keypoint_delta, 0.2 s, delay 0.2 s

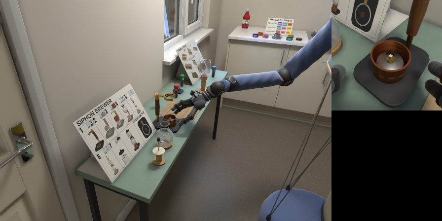R 74 709 1156, -79 59 -15, -19 0 98, 122, tips 0 -73 177, 15 71 178, -15 71 178. Base. Camera 775, 0 50 86, 100 0 0

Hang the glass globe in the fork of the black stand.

R521451429503491487491495494t500499500i500501500m500501500 B500500500
